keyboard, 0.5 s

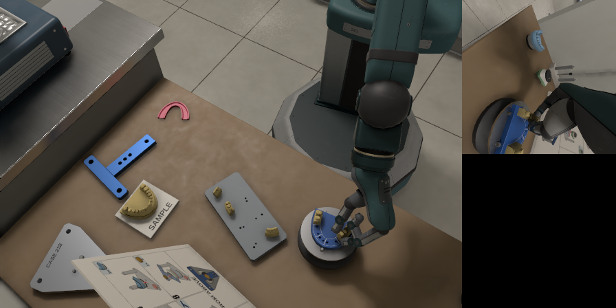R 128 712 262, -55 81 -19, 46 11 -88, 2, tips 15 34 124, 16 58 126, 6 44 67. Camera 797, -8 85 52, 100 9 0

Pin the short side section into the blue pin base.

> f5 x2
